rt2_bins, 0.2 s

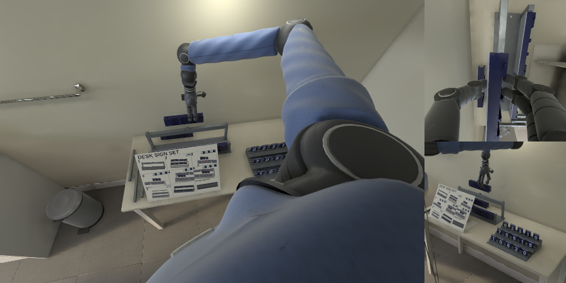R 754 -450 258, 0 4 -100, -85 53 2, 27, tips 0 -25 175, 15 25 178, -15 24 177. Base. Head -41 52. Camera 114 -58 955, 46 -40 -79, -65 -76 0

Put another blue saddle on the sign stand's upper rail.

0 143 164 125 130 129 128 235 128 128 128 128 128 128 128 128 128 128 128 128 128 128
